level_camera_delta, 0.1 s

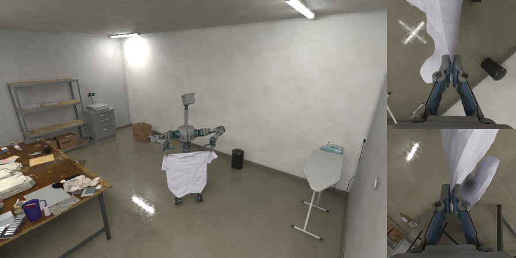R -351 1218 2358, -6 93 37, 16 37 -91, 2. L 232 1210 2459, -7 93 36, -16 -37 92, 2. Base. Camera 2205, 0 34 94, 100 0 0

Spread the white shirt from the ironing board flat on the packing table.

R499499501500500501501 L500499501500500500501 B476452471
